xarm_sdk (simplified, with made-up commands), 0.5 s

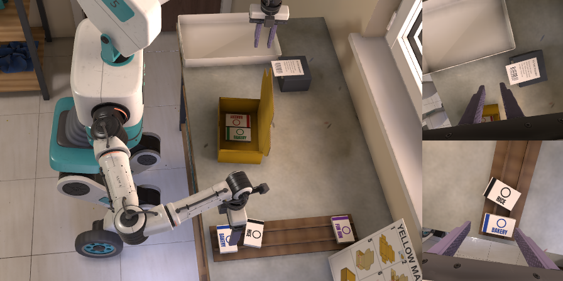R 409 -452 84, 0 0 -100, 14 -99 0, 104. L 567 203 203, 1 0 -100, 100 -6 1, 35. Base. Camera 203 -1147 1613, 9 55 -83, 100 -5 7
right.set_servo_cartesian([409.0, -452.1, 83.5, -179.9, 0.1, 8.0])
right.set_gripper_position(692)
left.set_servo_cartesian([567.0, 202.5, 202.9, 179.6, 0.0, 86.7])
left.set_gripper_position(236)
base.move(0.0, 0.0, 0.0)

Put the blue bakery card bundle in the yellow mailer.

right.set_servo_cartesian([406.4, -472.0, 81.1, -180.3, 0.4, 4.0])
left.set_servo_cartesian([567.1, 202.7, 202.8, 179.6, 0.0, 86.7])
